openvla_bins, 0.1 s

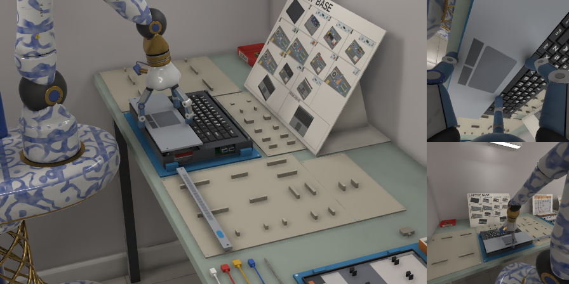R -110 -69 1834, 16 86 48, 93 -29 22, 116, tips 0 -79 145, 52 30 145, -51 31 145. Base. Camera 832, -3 -89 -46

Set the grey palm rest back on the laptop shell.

128 129 128 128 128 128 181 128 128 128 128 128 128 128 128 128 128 128 128
